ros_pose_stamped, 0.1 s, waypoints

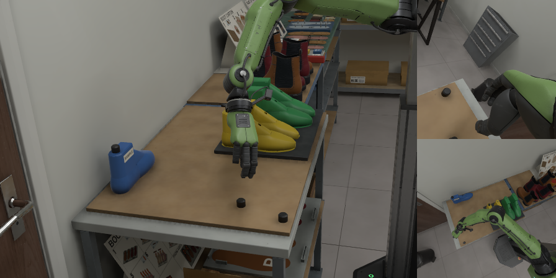R 514 -518 145, 6 -10 -99, 92 38 1, 38, tips 15 19 125, 23 73 126, 6 72 126, -10 41 66. Base. Camera 1637 -242 746, -87 -28 -41, -28 96 -7
pose: {position: {x: 0.5135, y: -0.5180, z: 0.1450}, orientation: {x: 0.555, y: 0.830, z: -0.027, w: 0.052}}
gripper: {position: 0.0383}
thumb: {thumb_x: 0.0151, thumb_y: 0.0193, thumb_z: 0.1245}
index: {index_x: 0.0234, index_y: 0.0731, index_z: 0.1256}
middle: {middle_x: 0.0062, middle_y: 0.0720, middle_z: 0.1256}
ring: {ring_x: -0.0099, ring_y: 0.0407, ring_z: 0.0655}
base: {forward: 0.0000, left: 0.0000, turn_left: 0.000}

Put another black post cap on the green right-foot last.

pose: {position: {x: 0.4864, y: -0.5376, z: 0.1299}, orientation: {x: 0.578, y: 0.816, z: -0.006, w: 0.013}}
gripper: {position: 0.0330}
thumb: {thumb_x: 0.0154, thumb_y: 0.0242, thumb_z: 0.1236}
index: {index_x: 0.0234, index_y: 0.0716, index_z: 0.1251}
middle: {middle_x: 0.0063, middle_y: 0.0705, middle_z: 0.1247}
ring: {ring_x: -0.0099, ring_y: 0.0410, ring_z: 0.0653}
base: {forward: -0.0001, left: 0.0000, turn_left: -0.001}
